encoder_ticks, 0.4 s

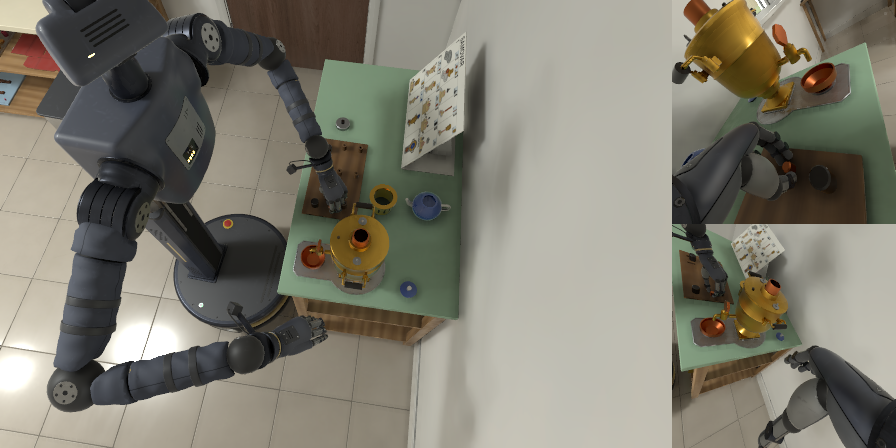R joints -9 70 -1 116 81 -54 -22, 428 -340 268, 0 0 -100, 73 68 0, 96, tips 15 -12 123, 21 106 124, 4 106 125, -13 107 122, -28 104 102. L joints 22 45 -68 93 40 -22 1, 419 139 27, 6 -7 -100, -64 76 -9, 17, tips 15 -31 124, 24 -64 125, 6 -62 125, -10 -41 66, -22 -39 60. Torso joints 826. Base. Camera 542 -484 1313, -7 40 -92, 98 19 1
1946,2849,2037,3370,2972,1429,1796,96,15,-12,123,21,106,124,4,106,125,-13,107,122,-28,104,102,2295,2557,1275,3109,2500,1793,2063,17,15,-31,124,24,-64,125,6,-62,125,-10,-41,66,-22,-39,60,826,0,0,2048

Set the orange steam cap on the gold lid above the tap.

1946,2849,2036,3369,2972,1428,1796,96,15,-12,123,21,106,124,4,106,125,-13,107,122,-28,104,102,2295,2558,1275,3109,2500,1793,2063,9,15,-32,125,24,-57,126,6,-60,125,-11,-41,66,-21,-39,60,826,0,0,2048
